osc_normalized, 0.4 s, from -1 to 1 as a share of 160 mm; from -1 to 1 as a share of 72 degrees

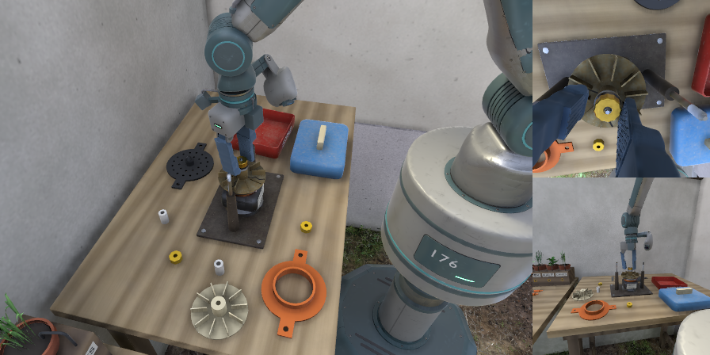R 253 -457 141, -10 1 -100, -99 5 10, 36. Base. Camera 711 -124 620, -61 -38 -69, -52 85 0

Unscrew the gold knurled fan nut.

[0.042, 0.076, 0.001, -0.001, 0.003, -0.707, 0.19, 0.000, 0.000, 0.000]
